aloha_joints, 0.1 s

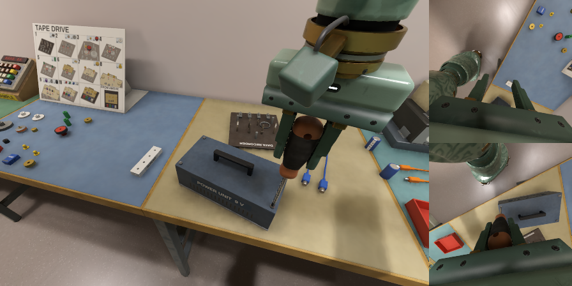R joints 134 34 -85 119 -98 119 -105, 376 -111 1074, 0 0 -100, 47 88 0, 33. L joints 147 64 -99 101 -129 153 -113, 438 361 1124, 0 0 -100, 100 0 0, 50. Torso joints 217. Base. Head 0 43. Camera 203 0 1255, 73 0 -68, 0 -100 0
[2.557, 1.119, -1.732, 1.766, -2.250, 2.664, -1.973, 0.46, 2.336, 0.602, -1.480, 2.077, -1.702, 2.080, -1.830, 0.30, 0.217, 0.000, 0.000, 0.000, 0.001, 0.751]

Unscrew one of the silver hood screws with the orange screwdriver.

[2.557, 1.118, -1.732, 1.765, -2.250, 2.664, -1.974, 0.46, 2.339, 0.611, -1.494, 2.084, -1.690, 2.055, -2.216, 0.00, 0.217, 0.000, 0.000, 0.000, 0.000, 0.752]
